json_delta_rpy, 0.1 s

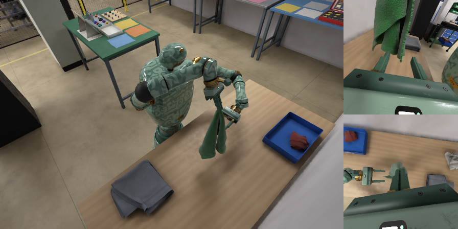R 493 -50 1299, 48 -1 -88, 27 -95 16, 2. L 459 54 1039, 2 -97 -22, -100 -2 -1, 57. Base. Camera 838 -603 1975, -53 40 -75, 66 75 -6

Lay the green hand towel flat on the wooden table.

{"right": {"grip": 0.01}, "left": {"position": {"x": 0.3, "y": -4.6, "z": -1.2}}}
